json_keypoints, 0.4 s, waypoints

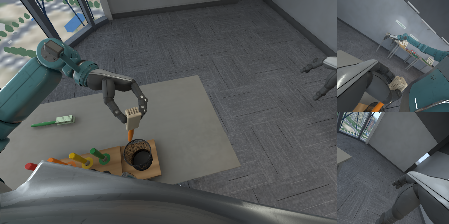R 560 -411 218, 14 2 -99, 98 17 14, 96, tips 15 -9 124, 21 103 125, 4 102 125. L 282 127 307, -79 -55 -27, -61 75 24, 23, tips 15 -27 124, 21 -65 125, 4 -66 125. Base. Head 10 60. Camera 128 12 616, 50 9 -86, 18 -98 0
{"right": {"points": [543.6, -413.9, 336.9, 503.3, -420.9, 210.1, 616.5, -401.2, 226.1], "thumb": [15.4, -9.2, 123.7], "index": [21.2, 102.6, 125.3], "middle": [3.9, 102.4, 125.2]}, "left": {"points": [376.5, 192.9, 340.2, 268.7, 143.1, 312.5, 295.2, 110.5, 302.0], "thumb": [14.8, -27.2, 123.8], "index": [21.0, -65.2, 125.0], "middle": [4.0, -65.9, 124.9]}, "base": [0.0, 0.0, 0.000], "head": [0.178, 1.040]}

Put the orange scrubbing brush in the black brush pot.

{"right": {"points": [543.6, -413.9, 336.9, 503.3, -421.0, 210.1, 616.5, -401.3, 226.1], "thumb": [15.4, -9.3, 123.7], "index": [21.1, 102.8, 125.6], "middle": [3.9, 102.6, 125.2]}, "left": {"points": [341.0, 186.9, 344.4, 233.5, 140.6, 314.4, 248.1, 115.8, 314.1], "thumb": [17.0, -41.7, 119.6], "index": [21.1, -56.2, 122.4], "middle": [4.2, -60.9, 123.2]}, "base": [0.0, -0.1, 0.000]}
